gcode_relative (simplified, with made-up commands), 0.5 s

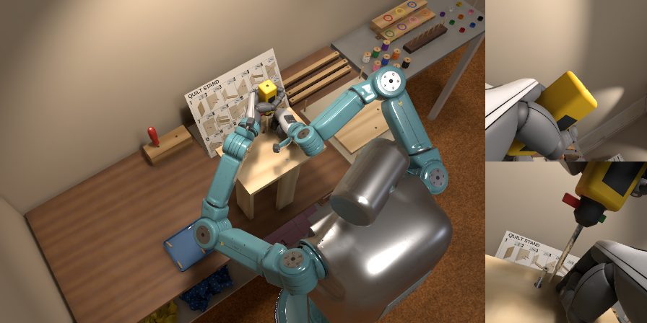R 492 -13 1187, 42 11 -90, 85 -40 34, 0, tips 21 44 81, 17 50 125, 6 43 75. L 486 -30 1361, -18 -98 8, -98 18 6, 0, tips 16 -38 119, 21 -51 121, 4 -43 120. Base. Camera -158 535 2397, 43 -28 -86, -57 -82 -2

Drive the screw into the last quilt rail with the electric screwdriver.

T2 G91 G1 X-0.6 Y0.0 Z13.9
T2 M100 (thumb) 1.0 0.0 0.4
T2 M100 (middle) 0.5 -0.9 -0.2
